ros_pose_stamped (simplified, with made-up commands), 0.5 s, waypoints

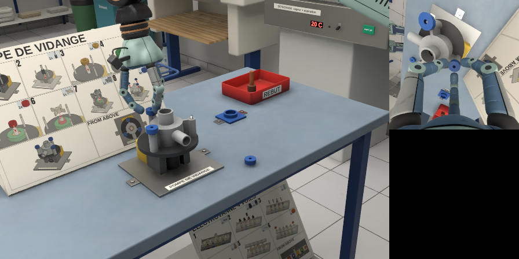R 534 279 132, -21 1 -98, 98 -8 -21, 30, tips 0 -22 146, 20 11 147, -20 12 147. Base. Camera -247 751 514, 72 -54 -44, -62 -78 -5
pose: {position: {x: 0.5342, y: 0.2794, z: 0.1320}, orientation: {x: -0.730, y: -0.676, z: 0.073, w: 0.073}}
gripper: {position: 0.0296}
thumb: {thumb_x: 0.0000, thumb_y: -0.0224, thumb_z: 0.1461}
index: {index_x: 0.0197, index_y: 0.0113, index_z: 0.1468}
middle: {middle_x: -0.0200, middle_y: 0.0118, middle_z: 0.1467}
base: {forward: 0.0000, left: 0.0000, turn_left: 0.000}

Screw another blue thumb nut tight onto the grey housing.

pose: {position: {x: 0.5341, y: 0.2794, z: 0.1321}, orientation: {x: -0.234, y: -0.967, z: 0.021, w: 0.104}}
thumb: {thumb_x: 0.0000, thumb_y: -0.0226, thumb_z: 0.1462}
index: {index_x: 0.0198, index_y: 0.0114, index_z: 0.1469}
middle: {middle_x: -0.0195, middle_y: 0.0118, middle_z: 0.1467}
